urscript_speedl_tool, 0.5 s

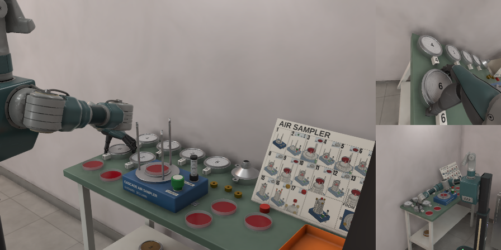R -306 756 1700, 1 100 1, 97 -1 26, 96, tips 15 -7 125, 21 115 118, 4 115 120, -13 110 120, -28 107 100. Base. Camera 772, 0 35 94, 100 1 0

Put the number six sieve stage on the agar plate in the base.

speedl(in_tool([-0.001, 0.001, -0.038, 0.00, 0.00, 0.00]), a=5)
rq_move(20)
set_thumb([0.000, 0.015, -0.001])
set_index([-0.002, -0.009, 0.003])
set_middle([0.002, -0.008, 0.001])
set_ring([0.001, -0.004, 0.000])
set_little([0.000, 0.000, 0.000])
set_base([0.000, 0.000, 0.000])
